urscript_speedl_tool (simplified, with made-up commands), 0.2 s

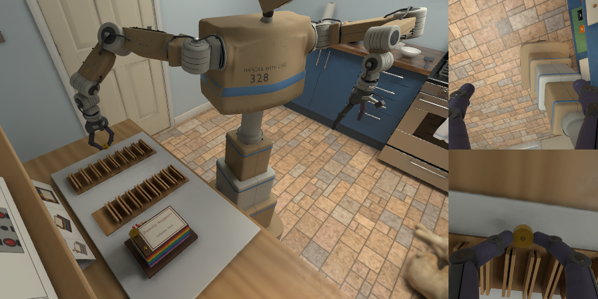R -515 724 817, -1 100 0, 63 0 78, 22, tips 0 -20 145, 0 18 146. L 498 520 762, -2 100 2, -88 -1 -47, 126, tips 0 72 146, 0 -71 147. Base. Camera 786, 2 67 74, 100 -4 0

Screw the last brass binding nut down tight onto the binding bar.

right: speedl(in_tool([-0.201, -0.072, -0.109, -0.01, -0.01, -0.99]), a=5)
right: rq_move(242)
right: set_thumb([0.000, 0.000, 0.000])
right: set_index([0.000, 0.000, 0.000])
left: speedl(in_tool([0.000, 0.000, 0.000, 0.00, 0.00, 0.00]), a=5)
left: rq_move(0)
left: set_thumb([0.000, 0.000, 0.000])
left: set_index([0.000, 0.000, 0.000])
set_base([0.000, 0.000, 0.00])
